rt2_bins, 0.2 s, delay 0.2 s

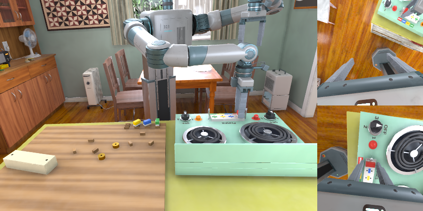R 672 -12 93, 1 0 -100, 84 -55 1, 49. L 459 263 329, 0 0 -100, 0 -100 0, 128. Base. Camera 1249 -691 507, -82 41 -40, 47 88 -5

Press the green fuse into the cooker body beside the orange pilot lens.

0 126 126 137 128 128 128 158 128 128 128 128 128 128 0 128 128 128
